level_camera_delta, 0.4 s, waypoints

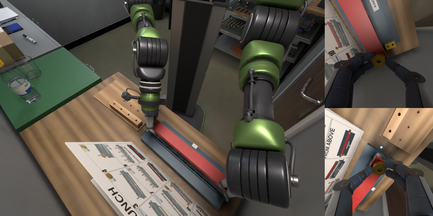R -27 474 287, 1 100 3, 8 -3 100, 24, tips 0 -21 146, 12 19 147, -12 20 147. L 208 473 74, -2 100 0, 95 2 30, 23, tips 0 22 146, 12 -19 147, -12 -18 147. Base. Camera 604, 1 82 58, 100 -2 0

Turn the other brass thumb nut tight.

R500501500500570500483t500509497i500494498m500495498 L500500500500574501484t500491497i500504498m500505498 B500499500
